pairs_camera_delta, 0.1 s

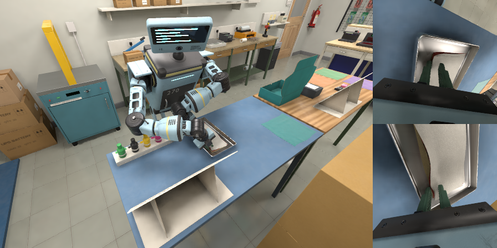R 135 131 963, 39 53 75, 75 -65 7, 18. L 40 30 1088, 40 53 75, 74 -67 7, 18. Base. Camera 740, -1 -78 -63

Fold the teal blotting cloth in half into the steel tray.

R: position x=-9 y=-12 z=-16 rotation rx=-0.1 ry=-0.2 rz=+0.3 | L: position x=-9 y=-11 z=-16 rotation rx=-0.3 ry=-0.3 rz=+0.4 | base forward=+0 left=+0 turn_left=+0.0
